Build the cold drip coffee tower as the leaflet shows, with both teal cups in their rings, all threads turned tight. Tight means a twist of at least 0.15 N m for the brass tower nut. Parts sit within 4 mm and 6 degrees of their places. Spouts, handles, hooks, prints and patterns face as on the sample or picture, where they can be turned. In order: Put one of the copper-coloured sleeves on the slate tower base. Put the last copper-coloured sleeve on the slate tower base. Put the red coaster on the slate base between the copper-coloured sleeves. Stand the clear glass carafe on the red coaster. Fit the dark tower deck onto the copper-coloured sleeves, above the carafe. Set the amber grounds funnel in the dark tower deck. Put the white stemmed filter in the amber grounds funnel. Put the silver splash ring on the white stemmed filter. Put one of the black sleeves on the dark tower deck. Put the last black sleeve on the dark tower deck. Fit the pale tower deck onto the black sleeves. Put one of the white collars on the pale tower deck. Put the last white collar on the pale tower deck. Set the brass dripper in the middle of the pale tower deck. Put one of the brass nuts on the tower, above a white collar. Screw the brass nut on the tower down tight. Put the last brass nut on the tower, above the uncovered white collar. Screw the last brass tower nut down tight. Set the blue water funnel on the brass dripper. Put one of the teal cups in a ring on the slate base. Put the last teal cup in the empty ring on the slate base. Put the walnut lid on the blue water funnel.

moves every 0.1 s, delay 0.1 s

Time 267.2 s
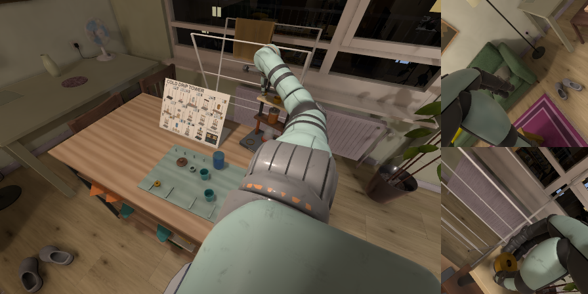C546 R552606442500600500558500581022t512522604i520555605m506556605e558576352 L359545217500600500589500454080t513510603i518411604m503410605e405531142 E437546

R501498499501541500500
R500498499500539500500t502509498i499496499m500496499
R500498498500524500500t501503500i500499500m500499500
R500498498500508500500t500499500i500501500m500501500
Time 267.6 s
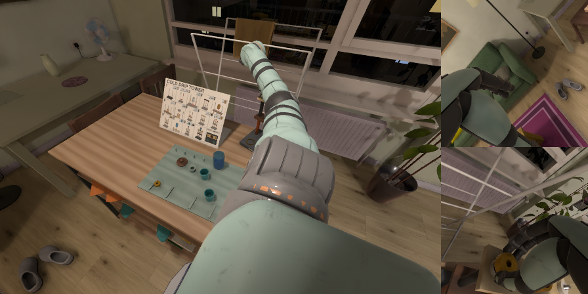C546 R552606442500600500594500533022t512522604i520555605m506556605e541571360 L359545217500600500589500454080t513510603i518411604m503410605e405531142 E437546

Rt500498500i500501500m500501500
R501498498t500498500i500502500m500502500
Rt500498500i500502500m500502500
Rt500497500i500503500m500502500
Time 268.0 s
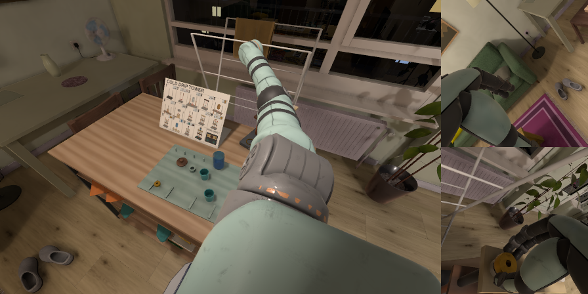C546 R552606442500600500597500526026t512520605i520557606m506558605e538570361 L359545216500600500589500454080t513510603i518411604m503410605e405531142 E437546

Rt500498500i500503500
Rt501499500
Rm500501500
R501498498500497500500
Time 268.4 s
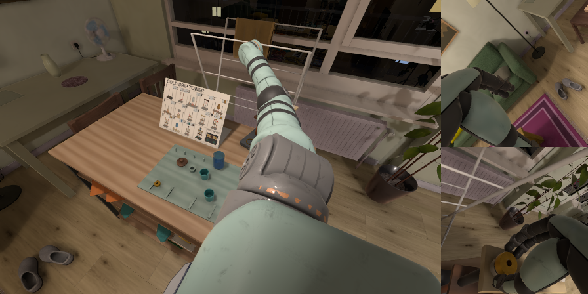C546 R552606442500600500596500526030t512518605i520561606m506560605e538570361 L359545217500600500589500454080t513510603i518411604m503410605e405531142 E437546

R501498499500479500500
R501498499500460500500
R502498497500452501500
R501498497500450501500
